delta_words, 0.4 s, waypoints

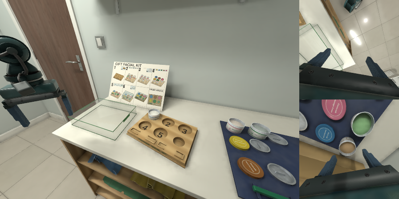R 759 298 247, 19 98 8, -34 -2 94, 80. L -346 229 283, 0 100 0, -87 0 -49, 110. Base. Camera 403, 0 49 87, 100 0 0

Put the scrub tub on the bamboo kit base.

R right 7 down 11 tipaway 0 L right 0 B500500500
